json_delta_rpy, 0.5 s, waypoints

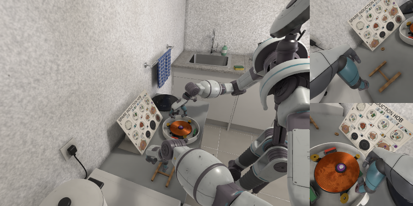R 539 -137 859, -11 4 -99, 91 41 -8, 26, tips 24 26 133, 25 91 135, 8 54 93. L 524 374 940, 0 -1 -100, -96 29 -1, 52, tips 22 -9 153, 22 -108 155, 8 -54 93. Base. Camera 301 879 1702, 33 -76 -56, -93 -37 -4

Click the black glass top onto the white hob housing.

{"right": {"position": {"x": 36.6, "y": -79.4, "z": -3.0}, "rotation": {"roll": 2.8, "pitch": 0.1, "yaw": -4.9}, "thumb": {"thumb_x": 0.0, "thumb_y": -0.3, "thumb_z": 0.0}, "index": {"index_x": 0.0, "index_y": 0.1, "index_z": -0.1}, "middle": {"middle_x": -0.2, "middle_y": 0.5, "middle_z": -0.5}}, "left": {"position": {"x": 25.7, "y": -124.0, "z": -22.2}, "rotation": {"roll": -0.7, "pitch": -0.3, "yaw": 1.6}, "grip": 0.24, "thumb": {"thumb_x": 2.9, "thumb_y": -15.8, "thumb_z": -20.1}, "index": {"index_x": 3.0, "index_y": 16.5, "index_z": -19.7}, "middle": {"middle_x": 0.0, "middle_y": 0.4, "middle_z": -0.7}}, "base": {"forward": 0.1, "left": -0.1, "turn_left": 0.0}}
